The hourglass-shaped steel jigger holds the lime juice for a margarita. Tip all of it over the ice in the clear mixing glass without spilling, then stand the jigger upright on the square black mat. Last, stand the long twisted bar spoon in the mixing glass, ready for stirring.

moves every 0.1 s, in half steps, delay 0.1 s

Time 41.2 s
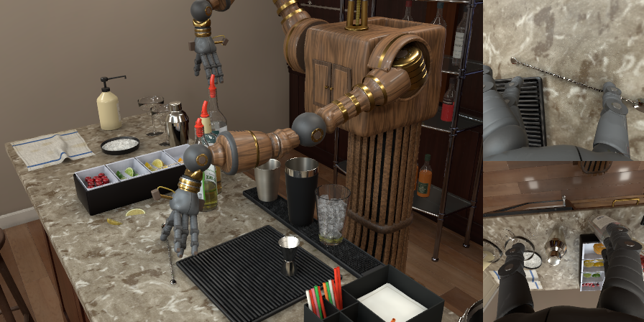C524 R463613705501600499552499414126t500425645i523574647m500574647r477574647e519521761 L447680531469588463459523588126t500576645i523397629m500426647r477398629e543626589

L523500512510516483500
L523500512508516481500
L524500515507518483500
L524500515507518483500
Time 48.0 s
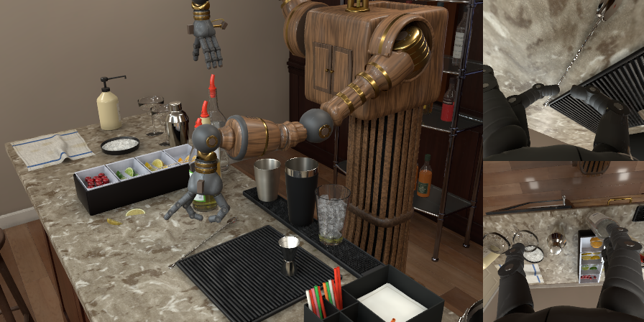C524 R463599705501600499552499414126t500425645i523574647m500574647r477574647e519507761 L467674546492599487596504473014t500519628i523398630m500487629r477398630e548624592

L501504496500526497500
L498502496500526497500
L498500496500526500500m500499500
L501500496500524500500
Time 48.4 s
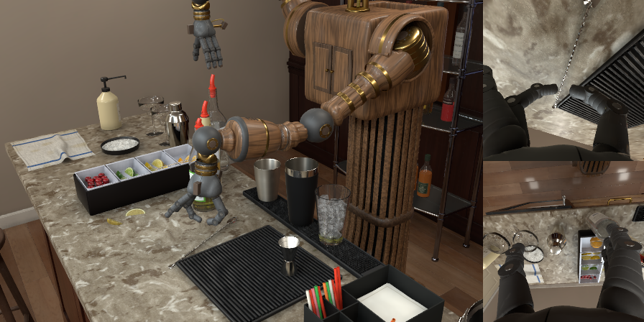C524 R463599705501600499552499414126t500425645i523574647m500574647r477574647e519507761 L466674545490599488589503454016t500518629i523397629m500484631r477397629e548623591

L501502496501522498500
L500500497501516498500
L500500500500510500500
L500498500500506500500
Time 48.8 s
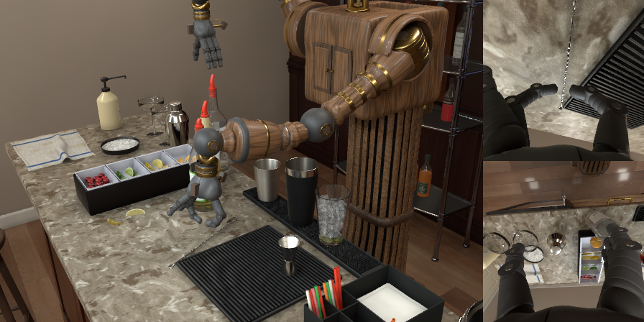C524 R463599705501600499552499414126t500425645i523574647m500574647r477574647e519507761 L466675544490599490581503442016t500518629i523397629m500484631r477397629e549623589

L500498500
hold
hold
L502506501
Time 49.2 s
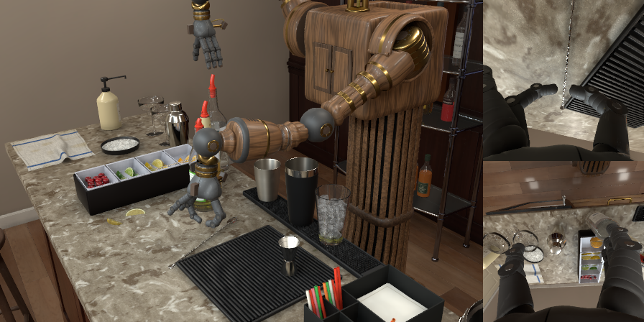C524 R463599705501600499552499414126t500425645i523574647m500574647r477574647e519507761 L466675544490599490580503440016t500518629i523397629m500484631r477397629e549623589

L502516501
L500528500
L501536498
L503538500
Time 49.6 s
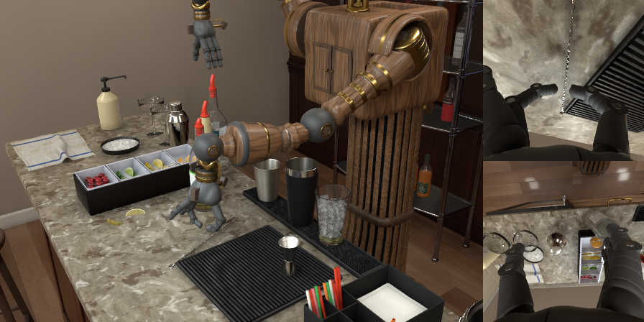C524 R463599705501600499552499414126t500425645i523574647m500574647r477574647e519507761 L466679544490599491580503440016t500518629i523397629m500484631r477397629e549623589

L503536500
L501528498
L500520500
L500512500
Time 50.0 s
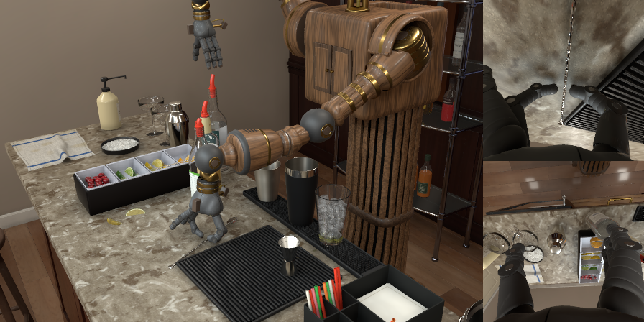C524 R463599705501600499552499414126t500425645i523574647m500574647r477574647e519507761 L466687544490599491580503440016t500518629i523397629m500484631r477397629e549623589

L500508500
hold
hold
Lt500496501m500504500
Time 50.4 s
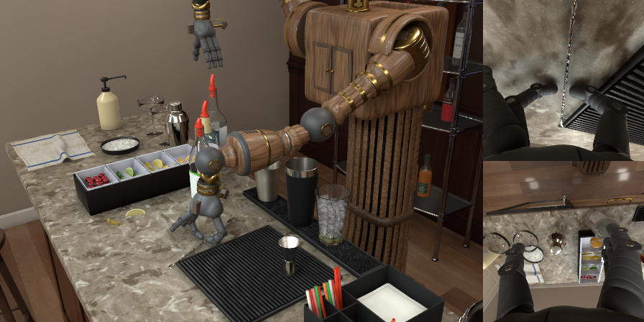C524 R463599705501600499552499414126t500425645i523574647m500574647r477574647e519507761 L466688544489599490580503440016t500518628i523397629m500484630r477397629e549622588

Lm500505500
hold
Lt500497500m500505500
Lt500497500m500505500
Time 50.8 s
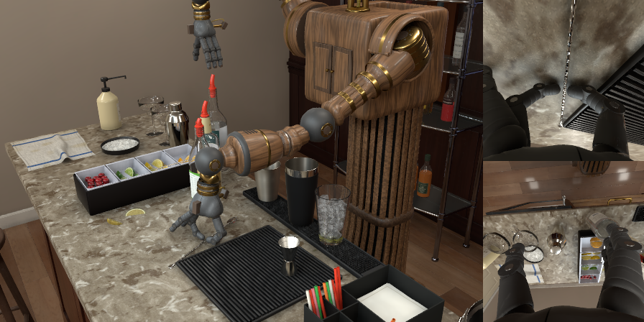C524 R463599705501600499552499414126t500425645i523574647m500574647r477574647e519507761 L466688544489599490580503440008t500514629i523397629m500488630r477397629e549622588

Lt500497500m500505500
Lt500497500m500505500
Lt500497500m500504500
Lt500496500
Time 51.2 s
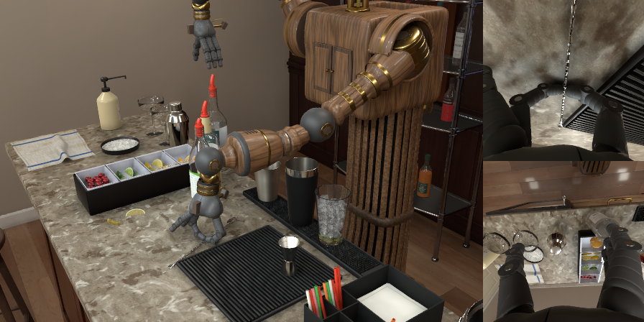C524 R463599705501600499552499414126t500425645i523574647m500574647r477574647e519507761 L466688544489599490580503440000t500512628i523397629m500494630r477397629e549622588

Lt500498499i500502502m500505497r500502502
Li500503503r500503503
Lt500498499i500504504m500506497r500504504
L502502501i500505504r500505504
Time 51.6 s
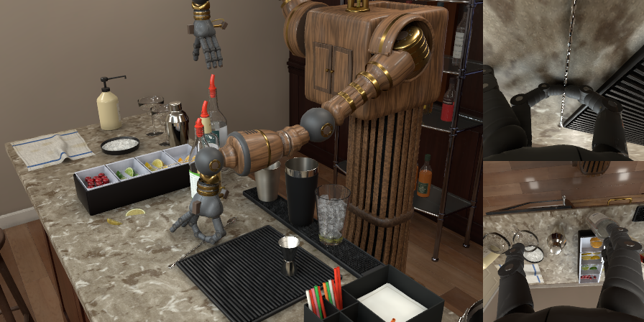C524 R463599705501600499552499414126t500425645i523574647m500574647r477574647e519507761 L466688544489599490580503440000t500511628i523399630m500494630r477399630e549622588

L502500504i500503503r500503502
L503496507
L502494518501498498500t500497498i500503502r500501501
L501494530i500501501
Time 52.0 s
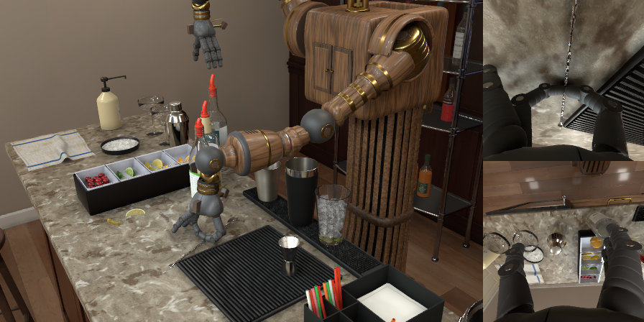C524 R463599705501600499552499414126t500425645i523574647m500574647r477574647e519507761 L467687545490599491580503440000t500511629i523401633m500495631r477403633e549623589

L503496537501496498500
L506498539504492498500t500495497i500502501m500507496r500502502
L512498535505488496500i500501501
L515498530505486496500t500494497i500502502m500508495r500502502
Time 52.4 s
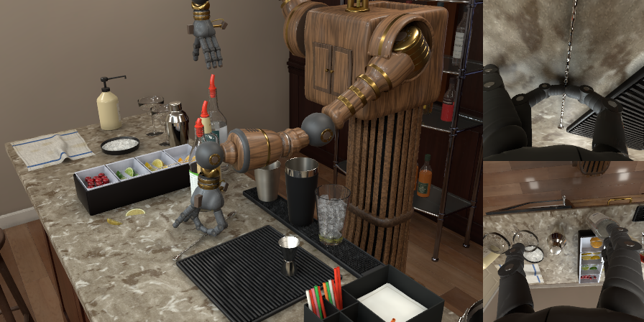C524 R463599705501600499552499414126t500425645i523574647m500574647r477574647e519507761 L467687553491599493583503444000t500511629i523404634m500495631r477404635e550628594

L518500530505484496500t500494496i500505504m500509494
L519500528504484498500t500493496i500504503m500510494r500502502
L517500527504484498500i500503502m500511493r500503502
L516500526505486496500t500492495i500502502
